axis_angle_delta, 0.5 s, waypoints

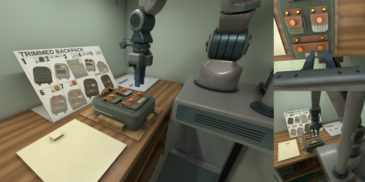R 330 164 149, 1 0 -100, 2 -100 0, 26. Base. Camera 94 587 324, 46 -79 -40, -86 -52 3

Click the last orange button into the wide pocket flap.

position: 1.1 2.9 7.7; rotation: -0.75 0.66 0.04 0.2; gripper: 8.2
base: 0.0 0.0 0.0
